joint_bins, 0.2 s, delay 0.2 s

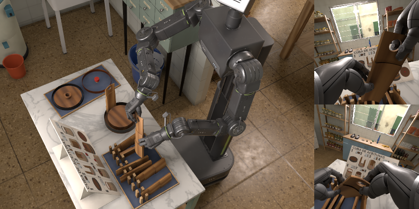R joints 63 10 -76 91 31 -67 87, 547 124 320, 0 42 -91, 100 2 1, 0, tips 12 25 105, 18 36 103, 4 36 102, -8 34 50, -17 33 45. L joints 0 13 -2 114 16 -52 37, 539 198 256, 40 -44 -81, -90 -36 -25, 10, tips 13 -25 104, 20 -48 105, 5 -48 105, -8 -36 47, -18 -35 43. Torso joints 922. Base. Camera 836 906 1637, -26 -52 -82, -92 38 6

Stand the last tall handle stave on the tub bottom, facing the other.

128 128 128 128 128 128 128 0 128 128 128 128 128 128 128 128 128 128 128 128 128 128 128 126 132 131 137 132 121 129 69 128 126 129 128 128 128 128 128 128 128 129 130 128 128 130 128 128 128 128
